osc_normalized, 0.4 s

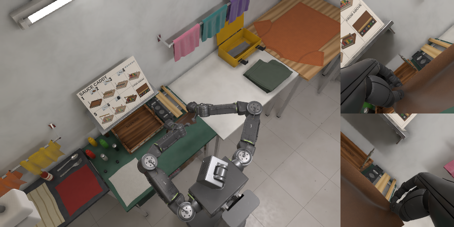R 553 -250 297, 17 0 -99, 99 0 17, 0, tips 15 40 101, 18 50 104, 3 37 105, -10 41 102, -24 42 92. L 553 -77 297, 17 0 -99, -99 0 -17, 2, tips 12 -39 103, 17 -50 105, 3 -57 105, -11 -50 103, -23 -51 92. Base. Camera -108 273 1821, 43 -24 -87, -64 -76 -10

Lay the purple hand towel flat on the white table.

[0.002, -0.003, -0.002, 0.000, 0.000, 0.000, 1.00, 0.000, 0.000, 0.000, 0.000, 0.000, 0.000, 0.000, 0.000, 0.000, 0.000, 0.000, 0.000, 0.000, 0.000, 0.000, 0.002, -0.003, -0.001, 0.000, 0.000, 0.000, 1.00, 0.000, 0.000, 0.000, 0.000, 0.000, 0.000, 0.000, 0.000, 0.000, 0.000, 0.000, 0.000, 0.000, 0.000, 0.000, 0.042, -0.645, -0.003]
